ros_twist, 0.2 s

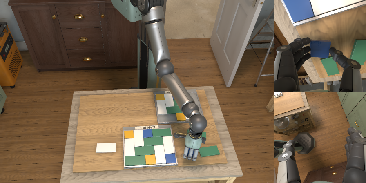R 317 -373 1333, 40 45 -80, 74 -67 -1, 126, tips 0 -75 145, 23 74 147, 0 74 147, -23 74 147. L 202 821 894, 2 4 -100, -75 -66 -4, 45, tips 0 32 144, 23 -32 146, 0 -31 146, -23 -31 146. Base. Camera 768 1213 2063, -36 -56 -75, -84 54 0

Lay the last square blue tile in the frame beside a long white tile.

right_twist: {linear: {x: 0.000, y: 0.000, z: 0.000}, angular: {x: 0.00, y: 0.00, z: 0.00}}
right_gripper: {position: 0.126}
right_thumb: {thumb_x: 0.000, thumb_y: 0.000, thumb_z: 0.000}
right_index: {index_x: 0.000, index_y: 0.000, index_z: 0.000}
right_middle: {middle_x: 0.000, middle_y: 0.000, middle_z: 0.000}
right_ring: {ring_x: 0.000, ring_y: 0.000, ring_z: 0.000}
left_twist: {linear: {x: -0.112, y: -0.089, z: 0.074}, angular: {x: 0.61, y: -0.12, z: 0.19}}
left_gripper: {position: 0.030}
left_thumb: {thumb_x: 0.000, thumb_y: 0.000, thumb_z: 0.000}
left_index: {index_x: 0.000, index_y: 0.000, index_z: 0.000}
left_middle: {middle_x: 0.000, middle_y: 0.000, middle_z: 0.000}
left_ring: {ring_x: 0.000, ring_y: 0.000, ring_z: 0.000}
cmd_vel: {linear: {x: 0.000, y: 0.000}, angular: {z: 0.00}}
